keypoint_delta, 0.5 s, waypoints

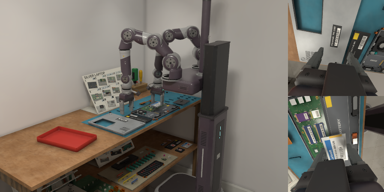R 96 717 2137, 1 100 1, 79 0 -61, 69. L -116 696 1911, -1 100 0, 62 1 79, 80. Base. Camera 785, 0 30 95, 100 0 0

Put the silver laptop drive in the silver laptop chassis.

R462519417508500491492499503 L500500500 B500500500
